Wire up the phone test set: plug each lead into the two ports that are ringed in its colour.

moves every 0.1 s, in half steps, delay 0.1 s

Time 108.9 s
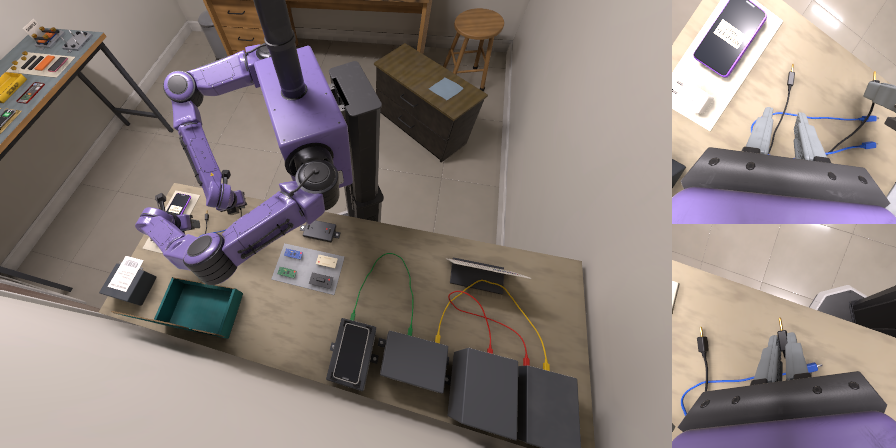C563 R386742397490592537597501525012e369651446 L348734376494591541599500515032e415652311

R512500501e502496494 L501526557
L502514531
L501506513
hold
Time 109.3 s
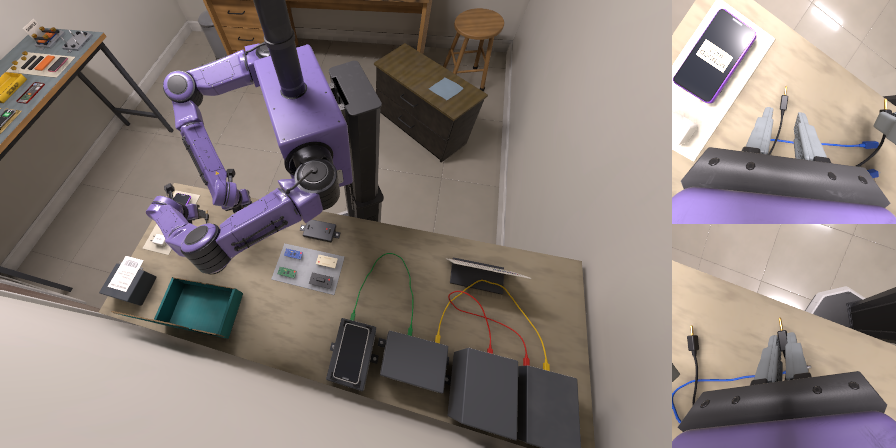C563 R388742397489592537596500527012e369651446 L348738386494591541599500515032e412654316

L500500500
hold
L499504502
L499524504500498500500
L500546510500496500500
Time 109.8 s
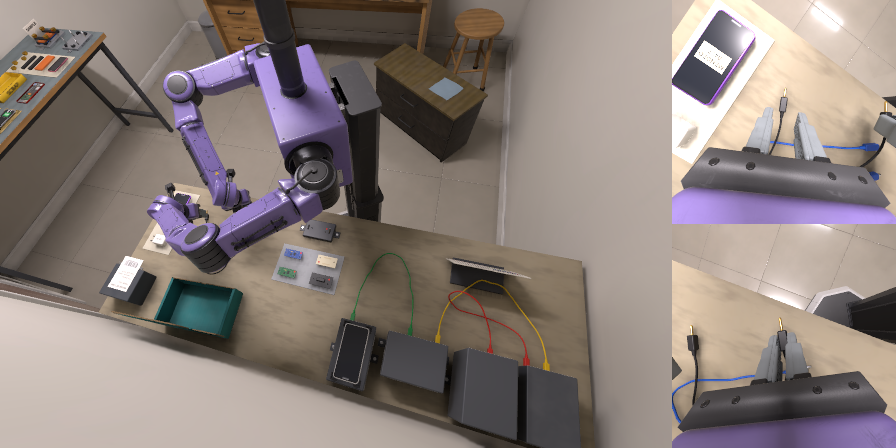C563 R388742397490592537596500527012e369651446 L348739386494591541599500515032e412655316

L500560517
L496562522
L496552522
L497540515
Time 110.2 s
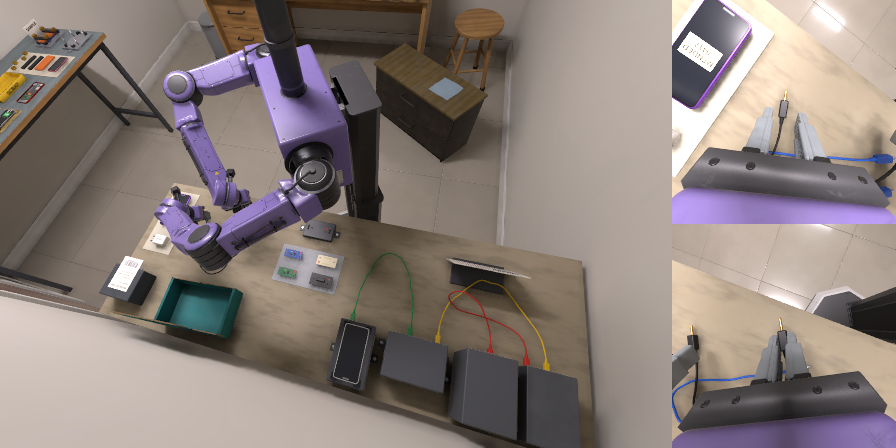C563 R388742397489592537596500527012e369651446 L348747388493591541599500516032e410659319

R502500501 L500524507
hold
hold
hold
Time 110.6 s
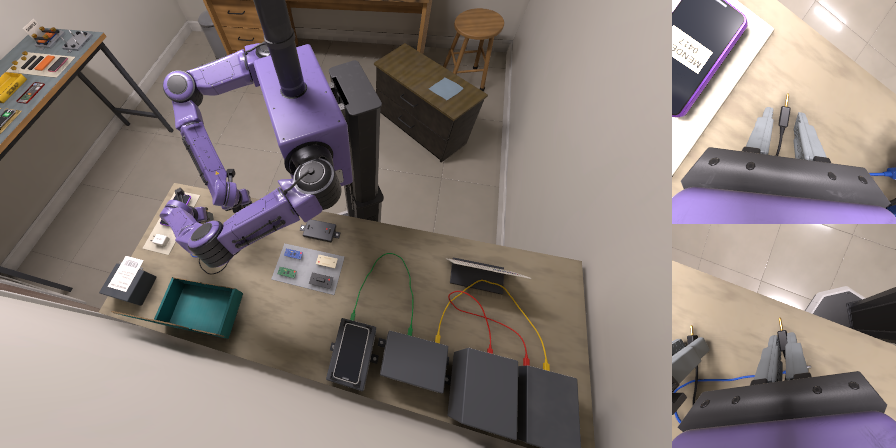C563 R389742397489592537596500527012e369651446 L347752390493591541599500516032e410663322

L502502501500498500468
hold
hold
hold
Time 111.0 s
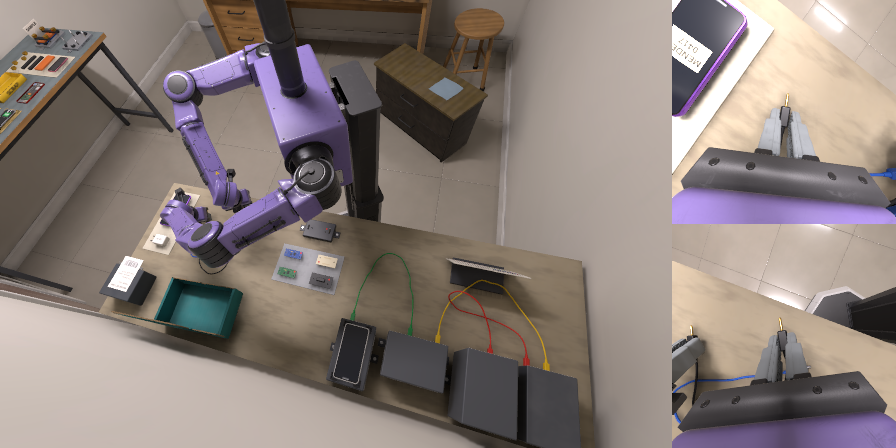C563 R389743397489592537596500527012e369651446 L347752390493591541599500517012e410663322

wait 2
R496492516 L498492520
R494482535 L494478543500502500500
R490470559 L487460572
R488460578 L485444593
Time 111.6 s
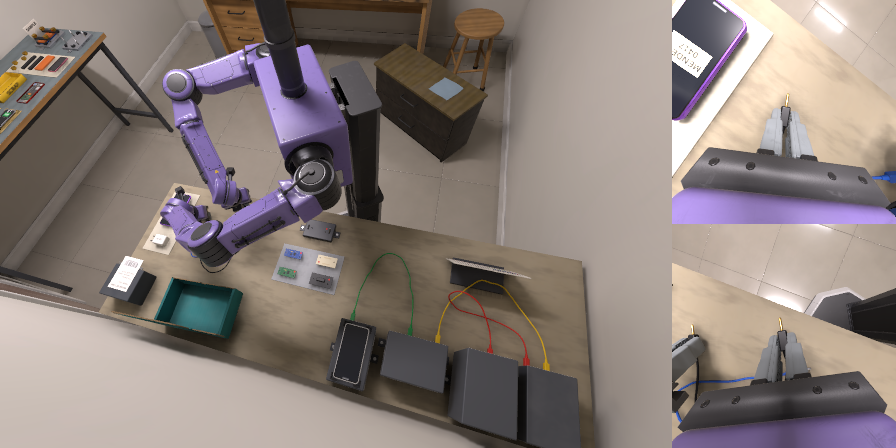C563 R388741399489592537596501527012e368650448 L347751393493591542599500517012e409662323

R486450584 L484434604
R488442585 L486428605
R489430573 L487416594
R492420563 L487404579
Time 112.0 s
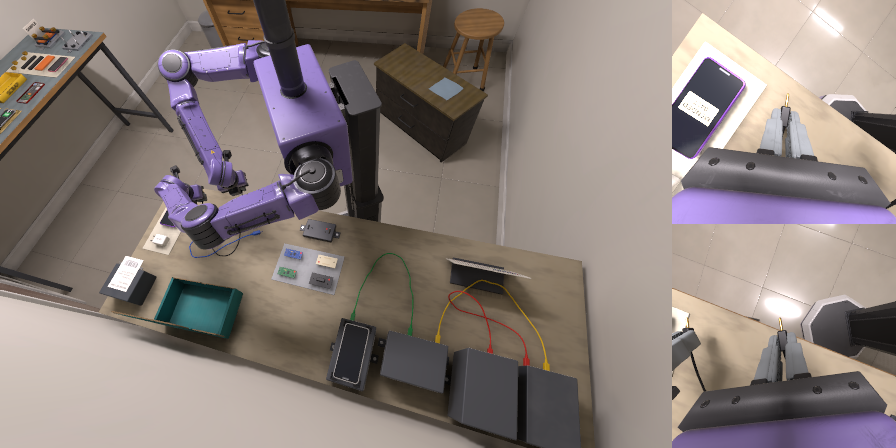C563 R386734413489593536596501527012e366642462 L344741409493591541599500516012e405658334

R493410547 L492388556
R495402534503502500500 L495380534503500500500
R499398519 L501374506503498500500e505424489
R500396507 L502378480503492500500e512424469
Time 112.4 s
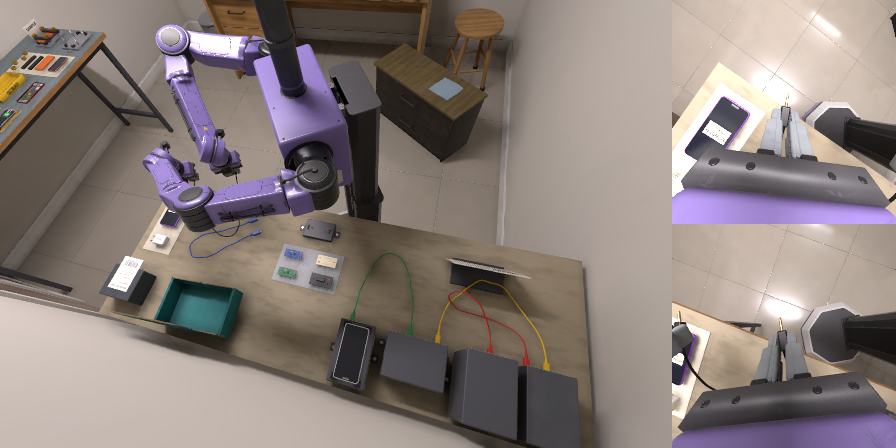C563 R384719422490593536596501526012e367632474 L343723421493591541599500517012e403650340

R499394502 L505394445500482500500
R497394500501498498500 L509414415500470500500
R491396506503496500500 L511442392500462500500
R482400512503492500500 L512462381503458500500
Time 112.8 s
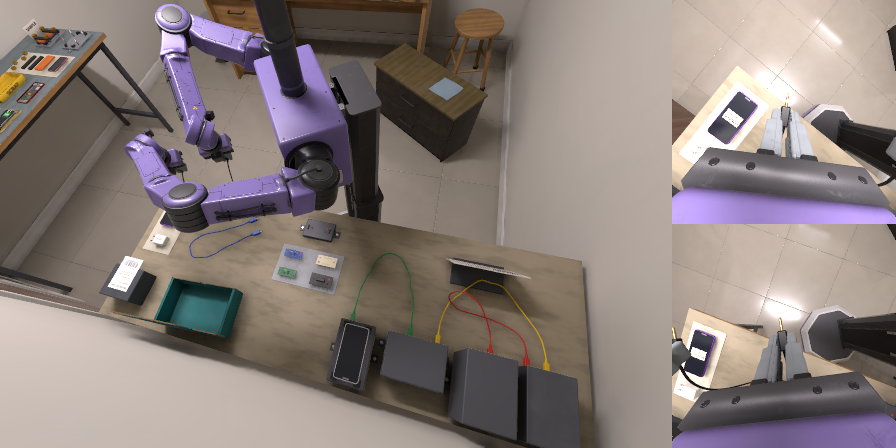C563 R384701423490593537597500526012e372622480 L343704414489590541597500526012e406637332

R469404522503488502500 L512476373501456498500
R458410531502484501500 L512480373501456498500
R445420542503478502500 L512480373500456500500
R436430548504476501500 L512482373500456500500
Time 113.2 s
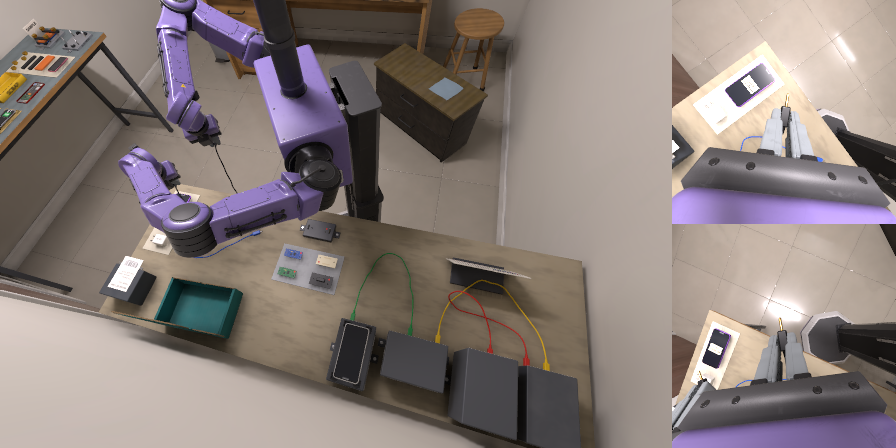C563 R379682427487592537594500534012e380612490 L345698390477590538585500552012e419629311

R435440549506474502500 L514482372500456500500
R438448544506476502500 L514482372500456500500
R450460535503480502500 L512484373500456500500
R461470526503486502500 L511484382500458500500
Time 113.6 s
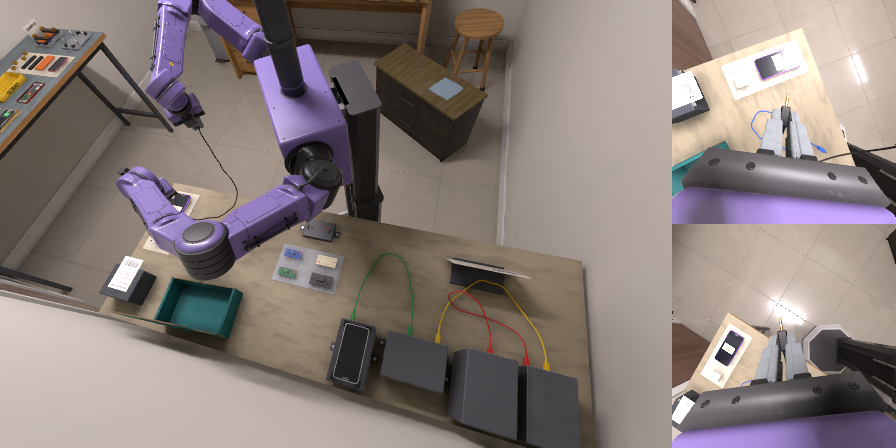C563 R369673434482591536589500546012e385608497 L347694371469589532571500570012e428627302

R478482516502492501500 L510488404500466500500
R490492507502496501500 L507490429500476500500
L505494459500486500500
hold
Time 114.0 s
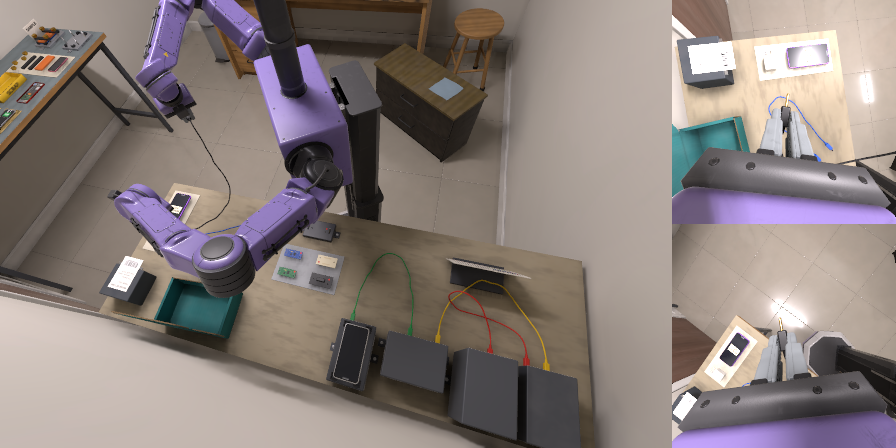C563 R364669438479591536586500551012e388607500 L349692354462589525555500583012e438626295

hold
hold
L500500500
hold
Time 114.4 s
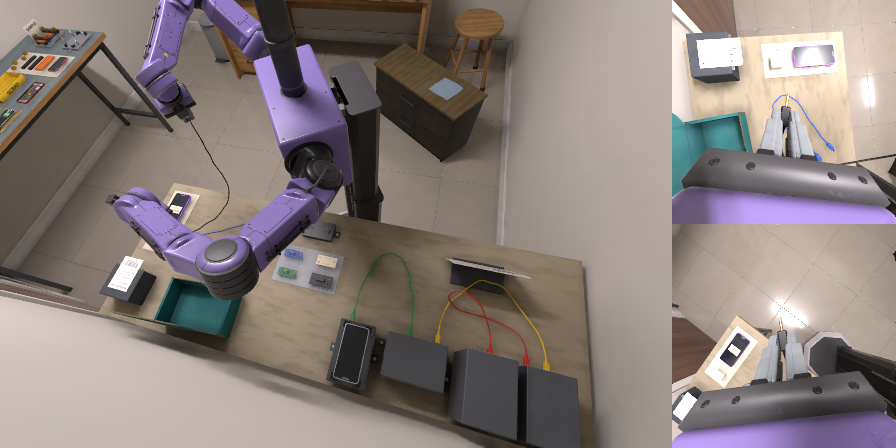C563 R364669438479591536586500551012e388607500 L349692352462589524553500585012e440626294

B500500503
B500500509
B499500518
B499500525
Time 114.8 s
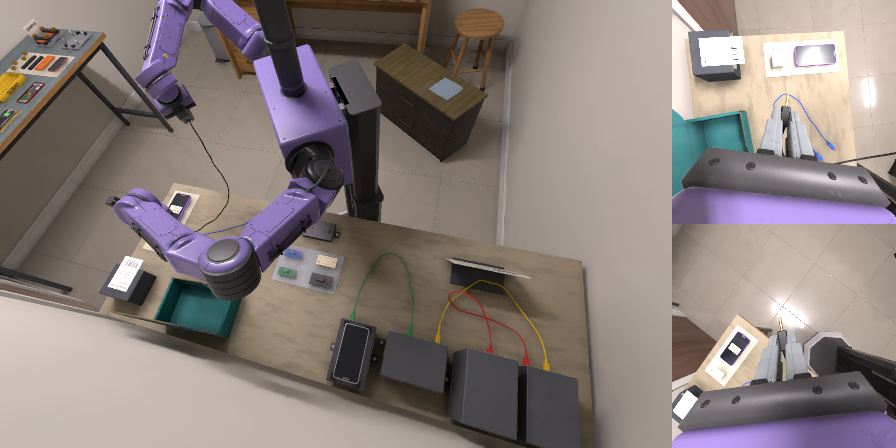C563 R364669436478591536585500553012e387607499 L350692350461589523551500586012e441626293

L502500497 B499500532
B499500538
R500500497 B499500544
B499500550
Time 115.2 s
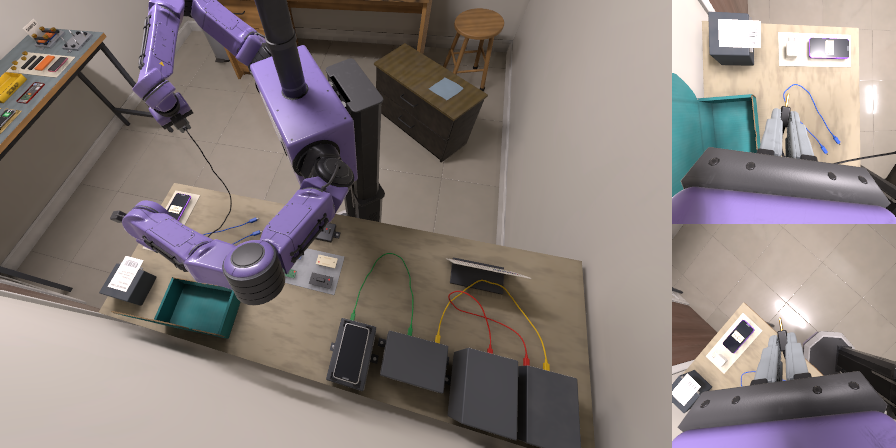C563 R363669426475591533579500561012e381607492 L358692338459589519543500590012e452626291

B499500556
L501500498 B498500562
B498500566
R503498500 B498500571
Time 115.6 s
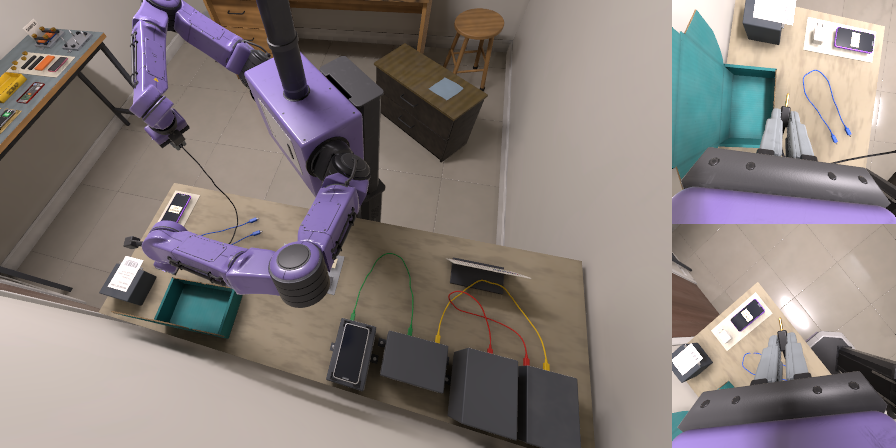C563 R363669407470591529568500573012e371607476 L373692320457589513527500596012e473626290

L503498500 B498500575
B498500579
B498500582
B498500585
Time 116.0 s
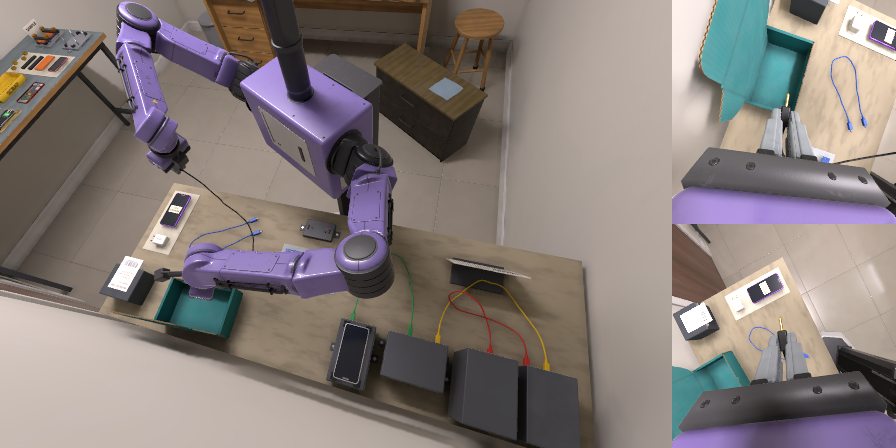C563 R369669384464591522551500586012e361607453 L397692301455589503506500600012e501626293

B497500587
B497500588
B497500589
B498500589
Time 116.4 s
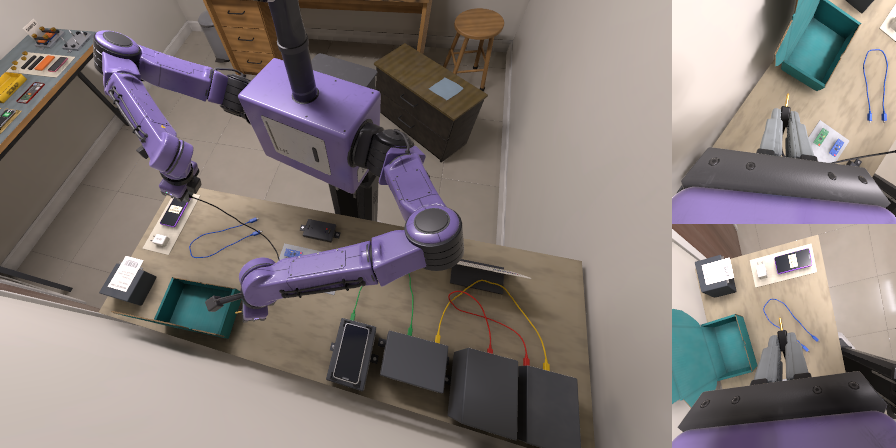C563 R383669357459591511525500597012e356607418 L434692285456589490477500597012e539626308

R500500500 B498500589
B498500588
B497500586
B497500584
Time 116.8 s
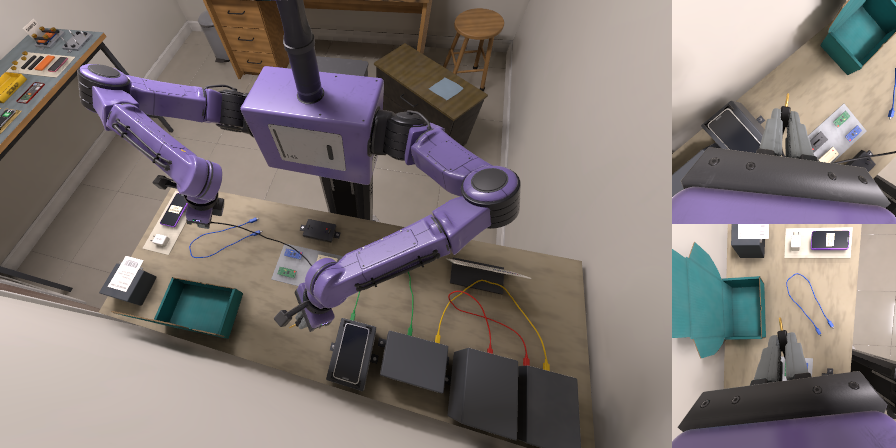C563 R402669336458591500499500600012e361607389 L469692280460589479454500589012e565626328

B498500582
B498500579
B498500574
B498500570
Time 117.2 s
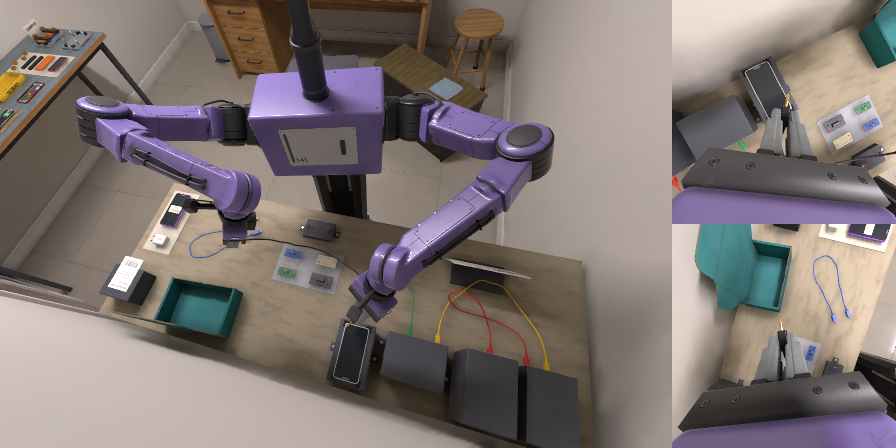C563 R420669324459591492479500598012e368607370 L497692282465589472437500577012e579626346

B498500566
B498500561
B498500555
L497500500501500498500 B499500549
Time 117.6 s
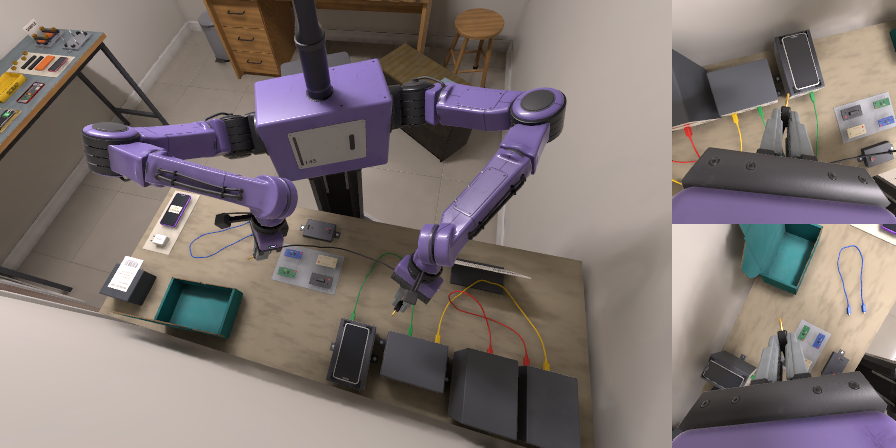C563 R439669316461591484462500592012e380607351 L523692289471589466423500564012e592626368

R497500500 B499500542
B499500536
B499500529
B499500523
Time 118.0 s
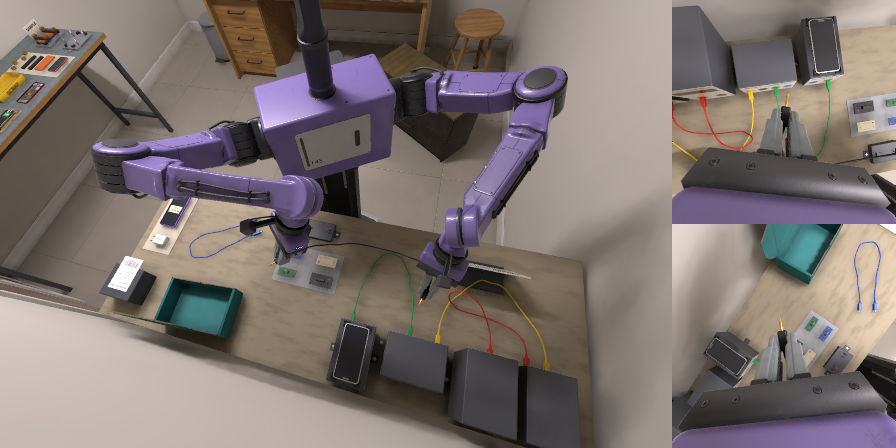C563 R453669313463591479450500587012e391607338 L539692297476590463416500554012e597626386

B499500515
R497500500 L498500499 B500500509
B505500505
L497500498 B517500507
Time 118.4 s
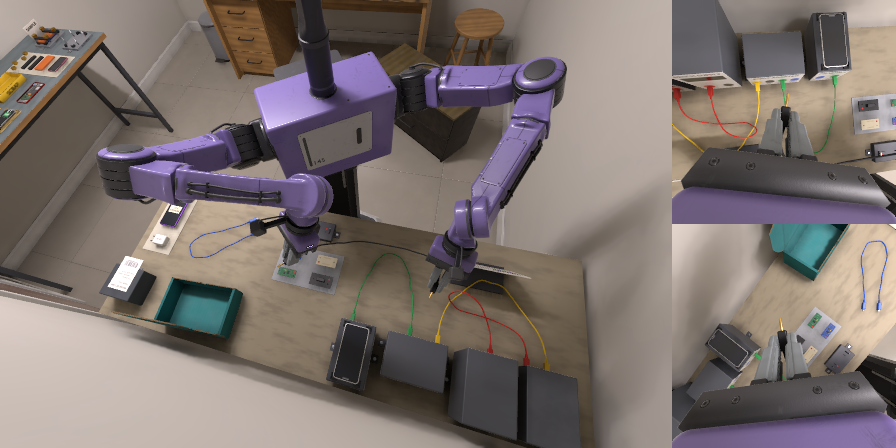C563 R456669312464591478447500585012e393607335 L543691299477589462414500551012e599626389

B531500512
B541500517
B539500517
B528500512
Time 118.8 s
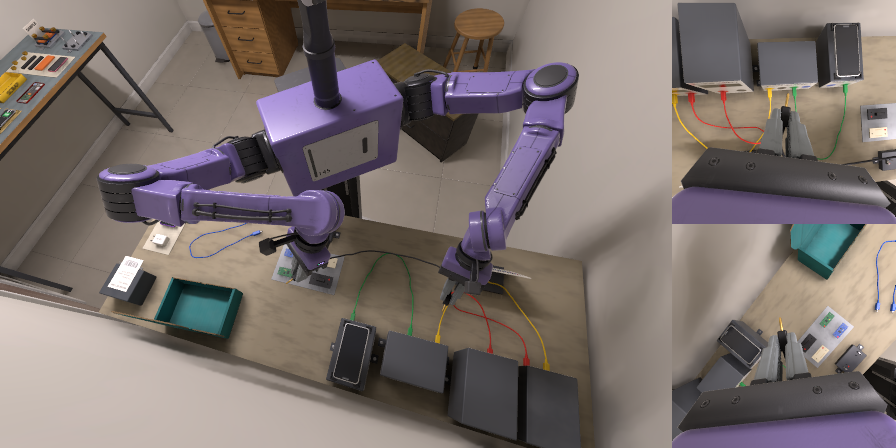C563 R465670297465591477444499583012e402607318 L552692287479590461412500548012e604626381

hold
hold
hold
hold
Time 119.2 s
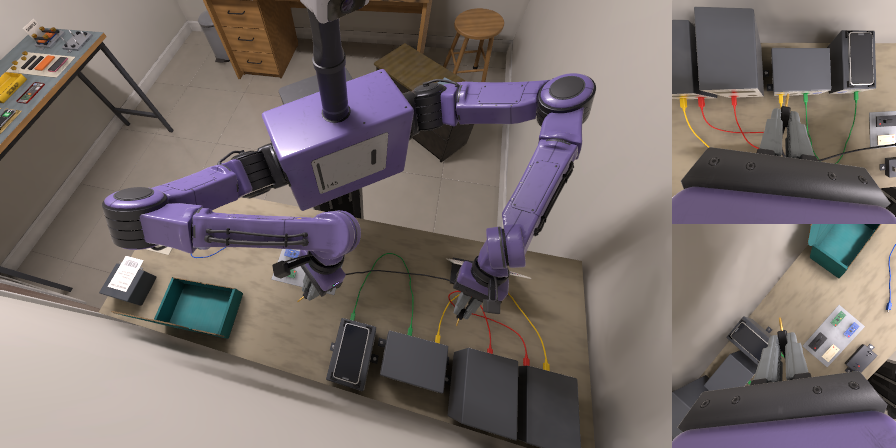C563 R468670294465591477443499582012e403607315 L555692285479590461412499547012e606626379

hold
hold
hold
hold
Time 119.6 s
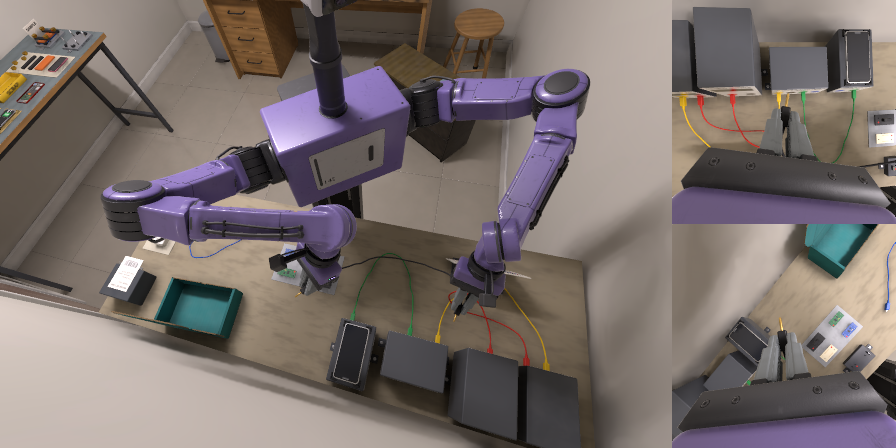C563 R467670294465591477443499582012e403607315 L554692285479590461412500547012e606626379

hold
hold
hold
hold
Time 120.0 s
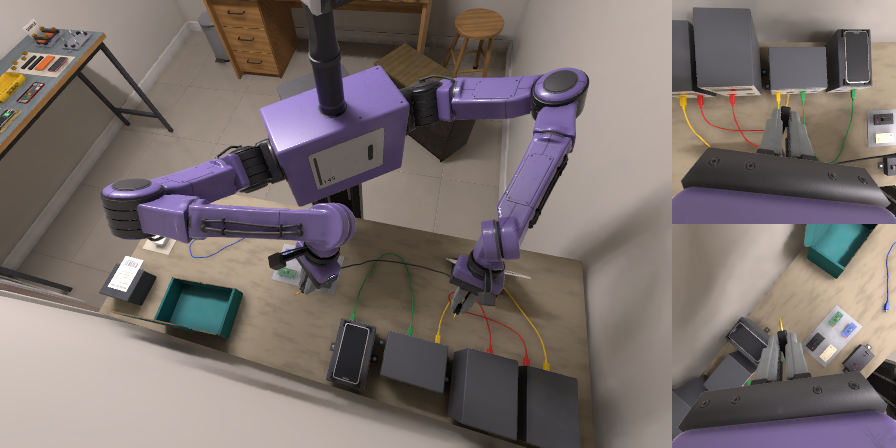C563 R467669295465591476443500582012e403607315 L554691286479589461412500547012e606626379

hold
hold
hold
hold
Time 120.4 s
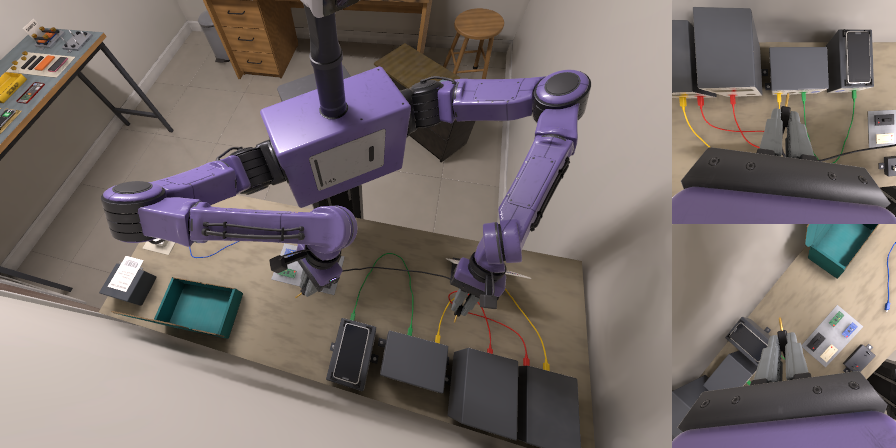C563 R467669295465591476443500582012e403607315 L554692285479590461412500547012e606626379

hold
hold
hold
hold
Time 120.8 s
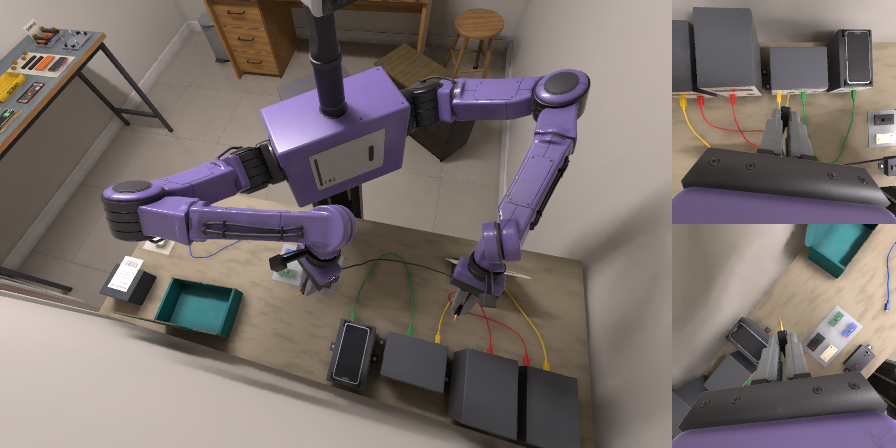C563 R467669295465591476443500582012e403607315 L554692286479590461412500547012e606626379

hold
hold
hold
hold
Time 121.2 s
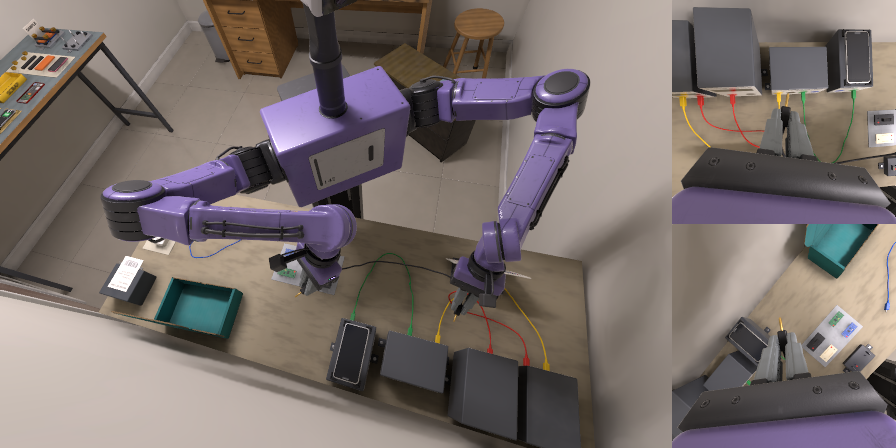C563 R467669295465591476443500582012e403607315 L554692286479590461412500547012e606626379

hold
hold
hold
R514516491500492500500 L510514497500496500500
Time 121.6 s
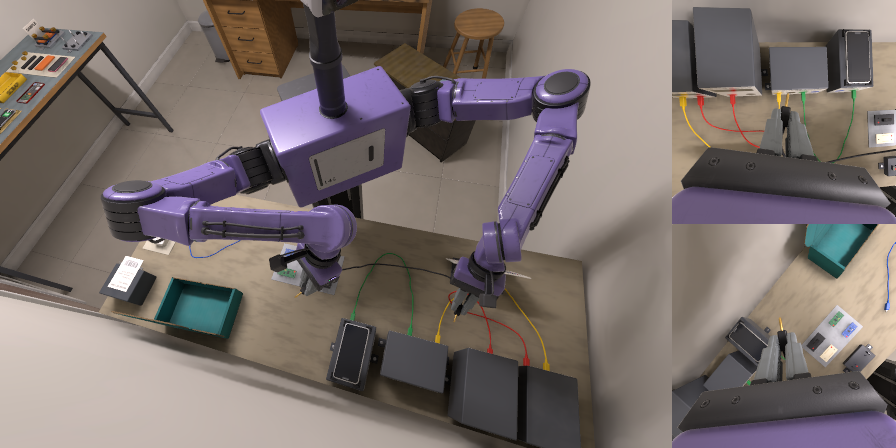C563 R467669295465591476443500582012e403607315 L554692286479590461412500547012e606626379

R530536479500482500500 L521530491500492500500
R549562463500468500500 L539550484500488500500
R564578452500460500500 L551564477500484500500
R573590447501454498500 L559574476500482500500
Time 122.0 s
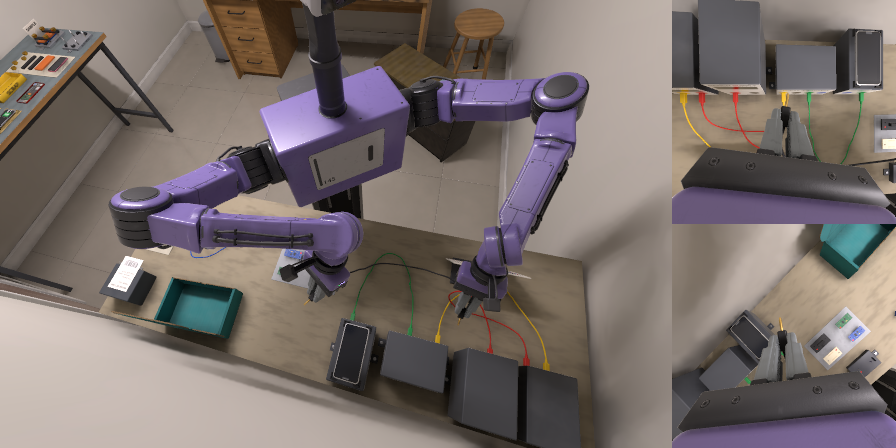C563 R474678290469591472432499573012e409610310 L559698283481590460409500542012e606629378

R576594446500452497500 L561580477500480500500
R576596446500452497500 L558582480500480500500
R576594446500452497500 L553586484501482498500
R575594448500452497500 L544584490501486498500
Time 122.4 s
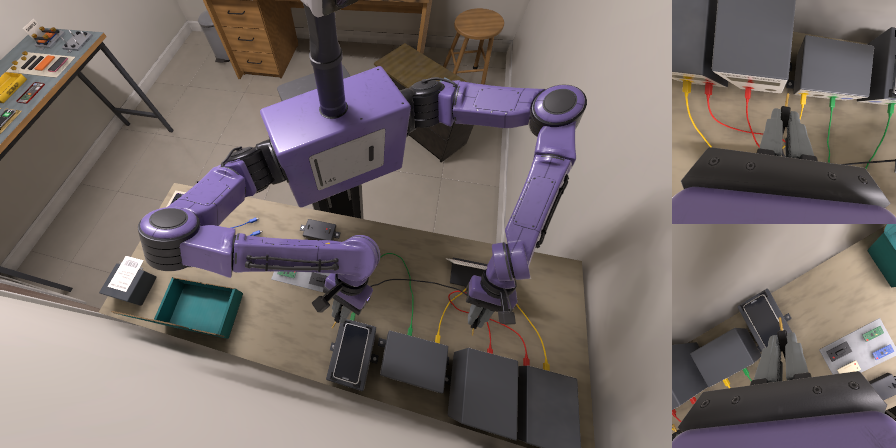C563 R485692282477591466416499555012e417615304 L568711280485590458405499532012e607633377

R572588451498454499500 L534580497501492498500
R563570464498462499500 L523566502503496500500
R550548479498472499500 L514548505503498500500
R530524492498482499500 L506526505
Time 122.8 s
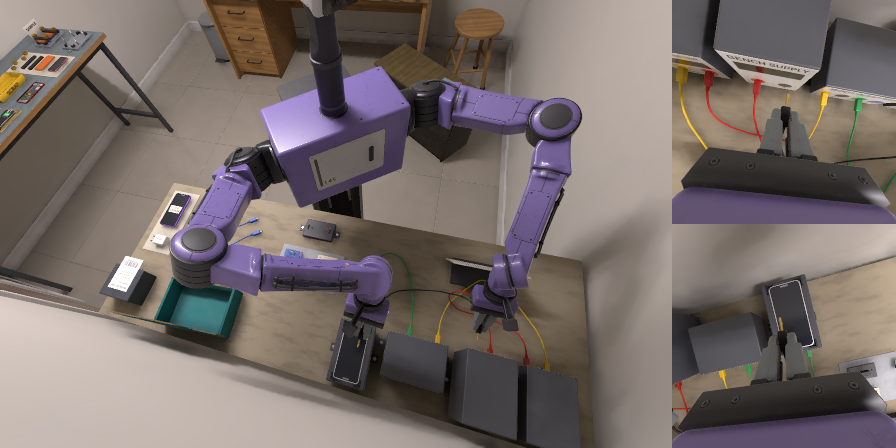C563 R497706274486591461405499532012e426623299 L574724279488590459404499527012e607639374

L502510504
R504502501
hold
R500500500
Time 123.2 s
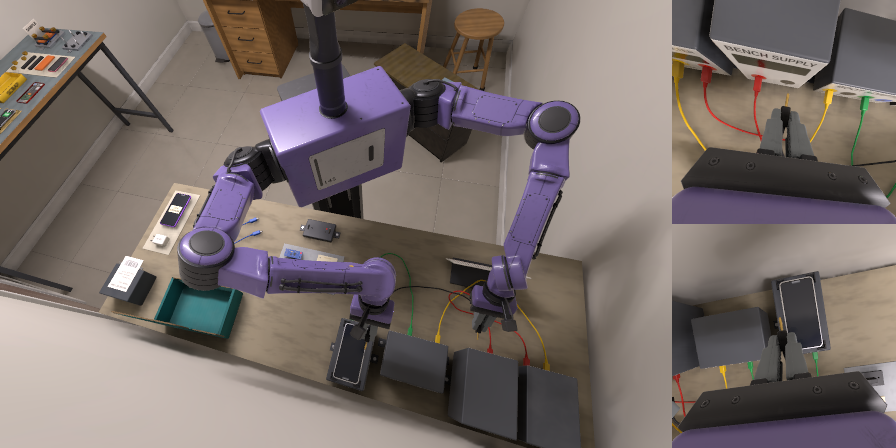C563 R500708273489591459404500526012e429625298 L575726280488591459404500527012e607640373

L498502499
L495516489
L490532476
L488548469
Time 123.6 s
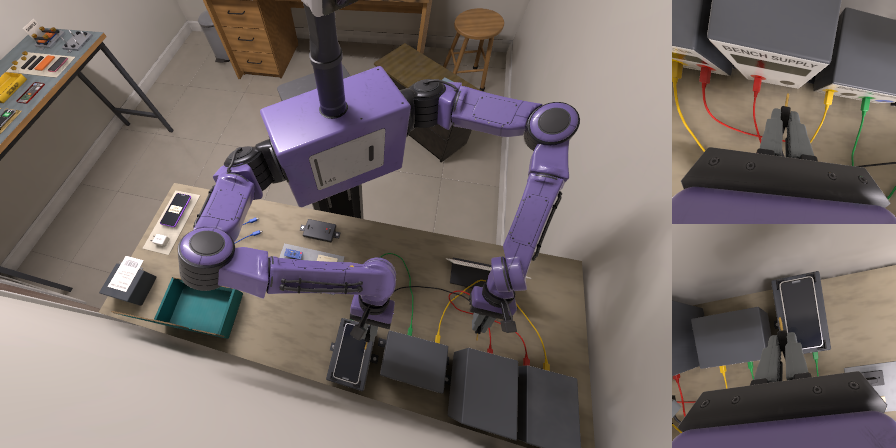C563 R500708273489591459404500527012e429625298 L574729278488591460404499527012e606642371

L489556467500500497500
L492560477
L497558488
L499548494
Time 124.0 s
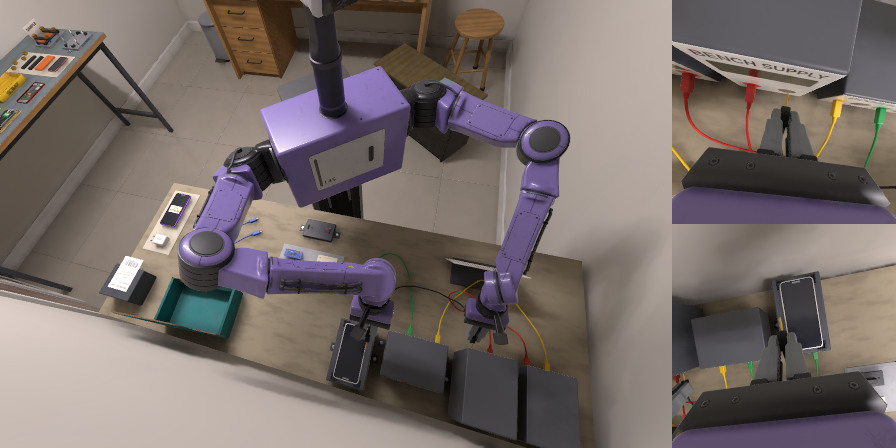C563 R500708273489591459404500527012e429625298 L572738274489591460404500527012e603646366

L499536494
L497520490
L495510489
L497502488
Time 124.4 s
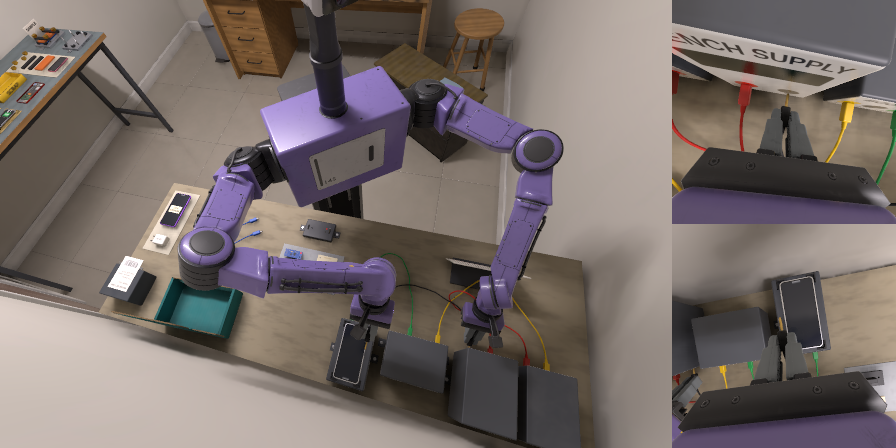C563 R500708273489591459404500527012e429625298 L572744272489591460404501527012e600651363

L497500488
L497500490
hold
hold
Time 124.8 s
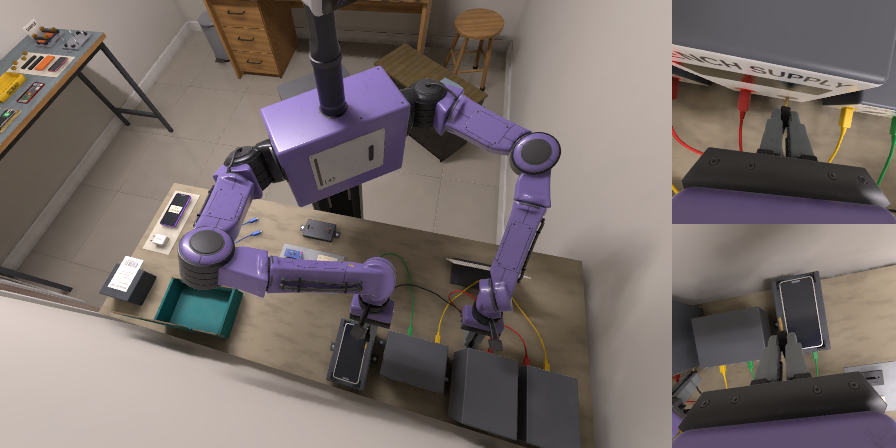C563 R500708273489591459404500527012e429625298 L572743271489591459404501527012e600651362

hold
L497502488
L494502478
L492500470
L490500466
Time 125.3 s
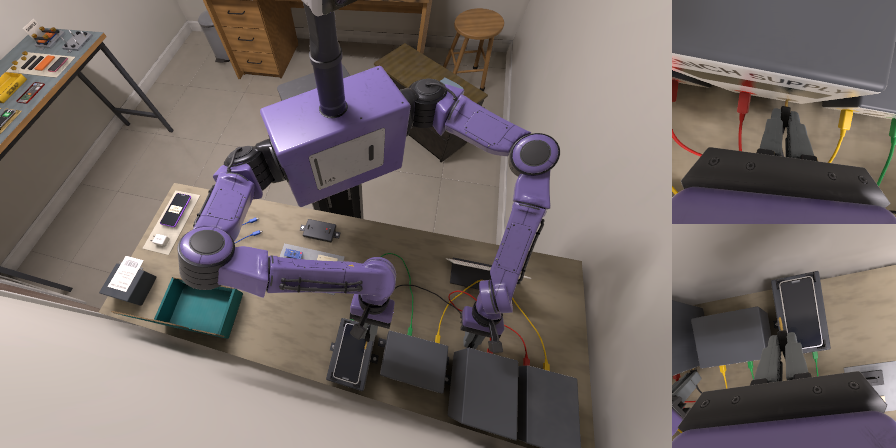C563 R500708274489591459404500527012e429625298 L571743270489591460404501527012e599652361

L488500462
L488500455
R497506488 L487500453
R495508486 L487500456494500501500
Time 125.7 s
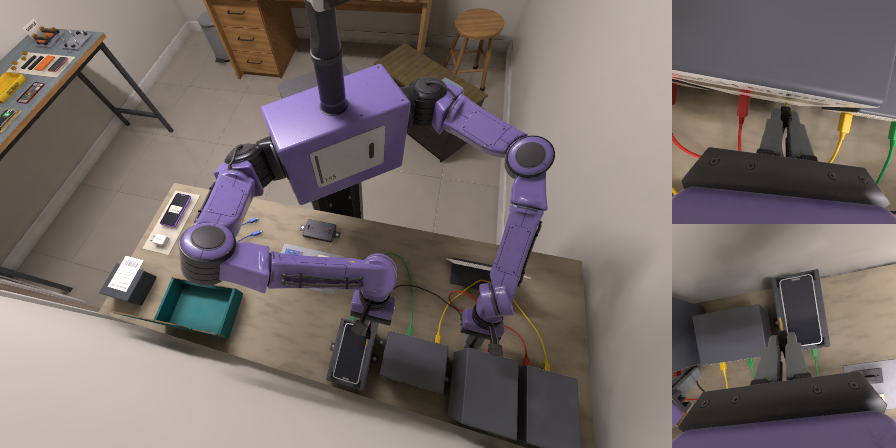C563 R500707275489590459404500526012e429625298 L571743269489592462404500527012e595653358

L492500477
L497498490
L498498499
L499498504
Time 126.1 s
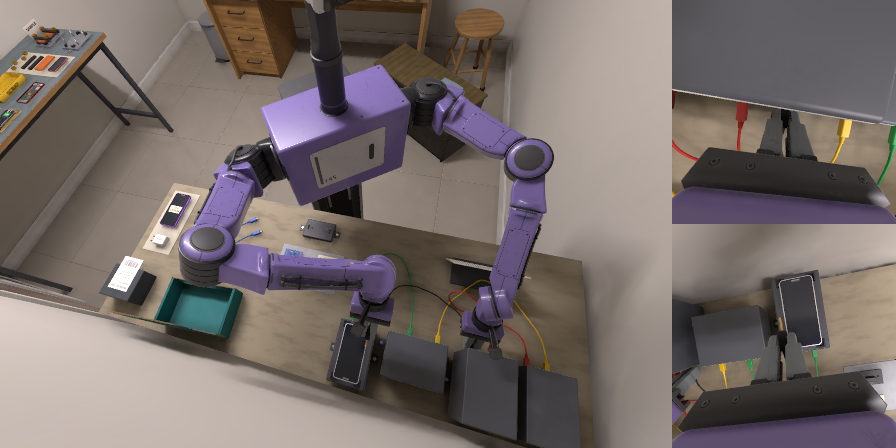C563 R500708274488591459404500527012e428625298 L571744268489592461404500527012e597652359

R500500497 L501498506
hold
R503498502 L501498506
hold
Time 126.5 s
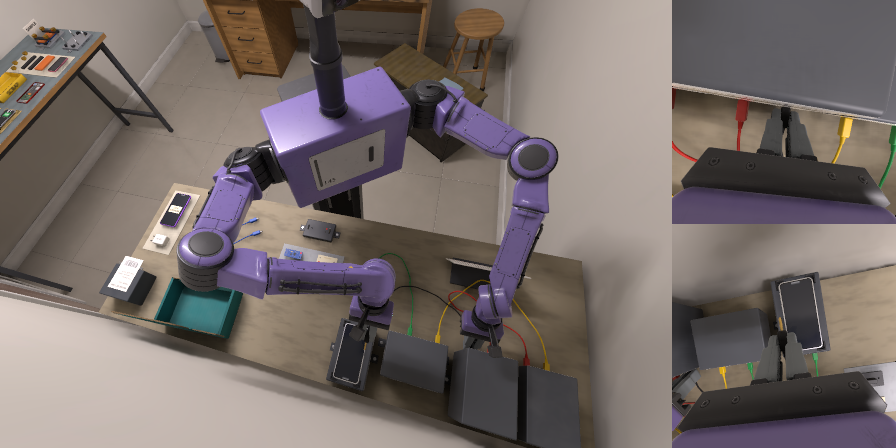C563 R499708273488591460404500527012e429625298 L571744268489591460404501527012e598652360

hold
L503496507500500500520
hold
L501496506
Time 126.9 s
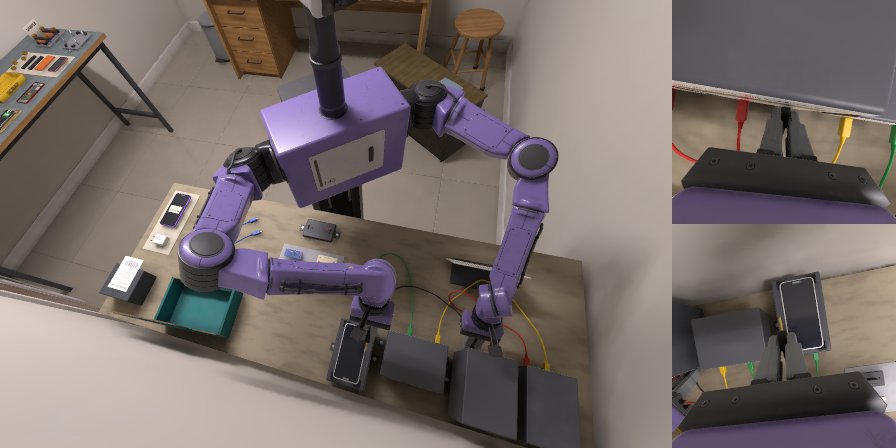C563 R500708273489591460404500527012e429625298 L571744268489591460404500527017e598652361

hold
R500502500 L497498498
R516508504 L499482502
R537516514 L501460508
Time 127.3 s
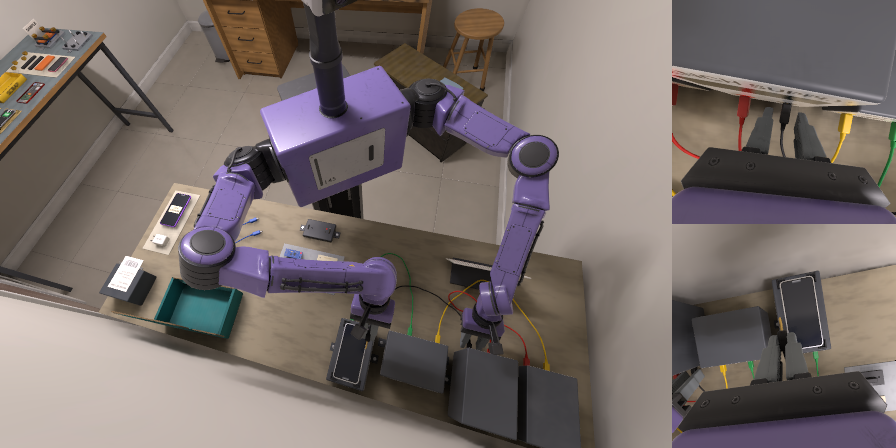C563 R500708273489591459404500527012e429625298 L571743269489591459404500527032e598652361

R567526526 L509434519
R589532534 L516418529
R604540538 L531414539
R610542540 L544418549
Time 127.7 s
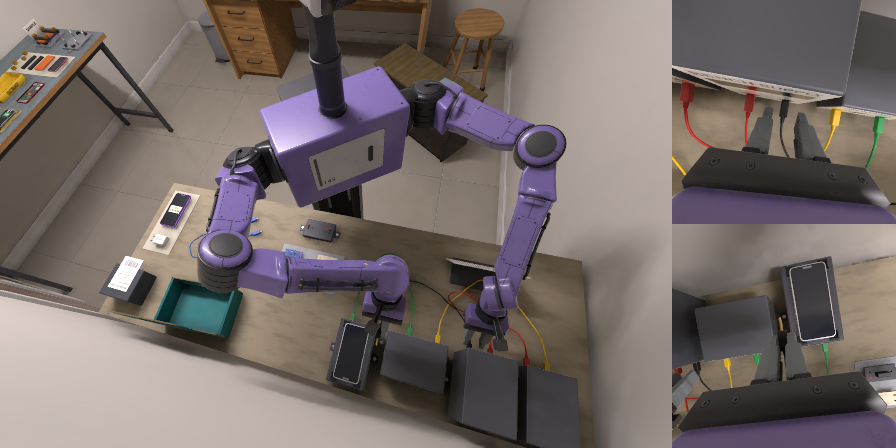C563 R509712277488591460404499527012e439628298 L572734271489591459404501527032e601646365

R610542540500500497500 L553424556
R608542541 L557426558
R605540539 L556430555
R599538537 L551436552502500501500
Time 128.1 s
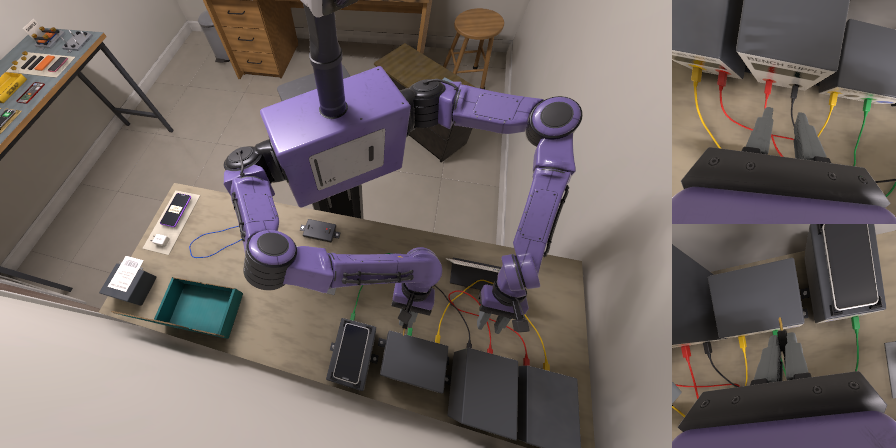C563 R530720284488591460404499527012e462637302 L582719281489591459404501527032e610637380

R579530530 L541450542
R558524522 L531464529
R533514512 L517480517
L507490507
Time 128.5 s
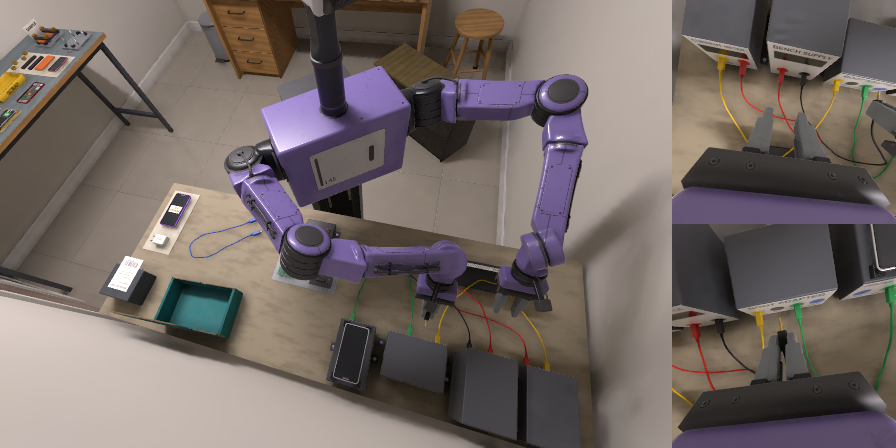C563 R542725289488591459404500527012e471642307 L588711288489591459404500527032e613636388

L500498503500500500500
hold
L500500500
R498502499
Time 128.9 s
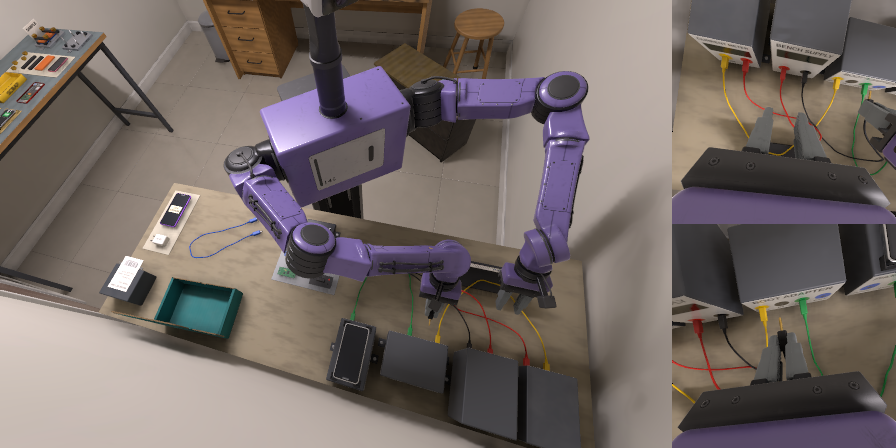C563 R544726289489591459404500527012e473643308 L589710289489591459404500527032e613636389

R495514486
R490530473
R485548462
R485558462
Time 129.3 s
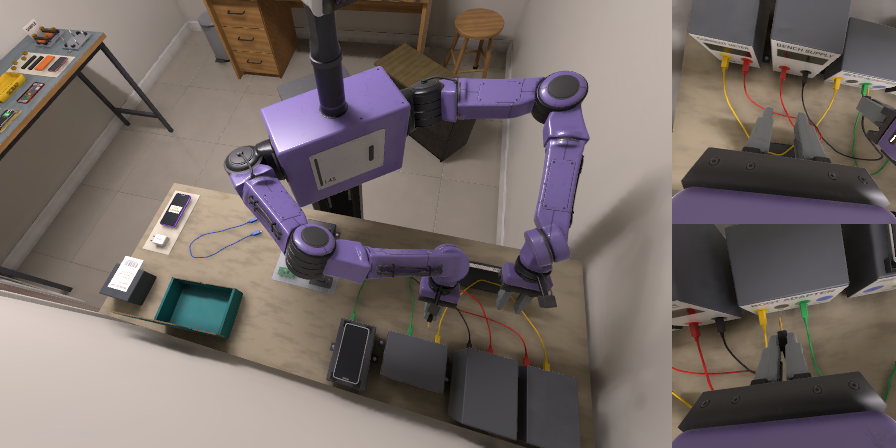C563 R543729287489591459404500527012e473645307 L589710289489591459404500527032e613636389

R490562473
R494560484500500500500
R497550493
R498538496
